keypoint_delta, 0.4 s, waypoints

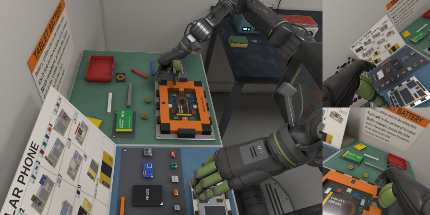R 64 645 754, -1 96 -28, -100 1 7, 29, tips 15 16 125, 15 76 125, 7 43 74, -10 41 66, -22 39 59. L 159 463 246, 0 100 0, 100 0 3, 96, tips 15 12 123, 21 -106 124, 4 -106 125, -13 -107 122, -28 -104 102. Base. Camera 710, 5 73 69, 100 -7 0

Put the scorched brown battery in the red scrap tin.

R561517450500483461509481451t500501500i500501500m500500501r500499500l501500500 L500500500 B500500500
